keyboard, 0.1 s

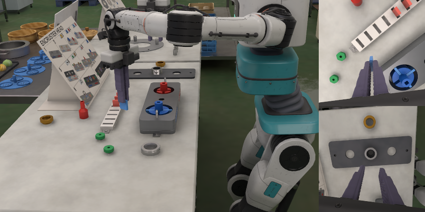R -37 460 1754, 0 100 0, 95 0 -31, 35. L -139 524 1259, -1 100 0, 61 0 80, 7. Base. Camera 633, -2 41 91, 100 4 0

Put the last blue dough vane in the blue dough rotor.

L> d15 r4 s1 e8 x7
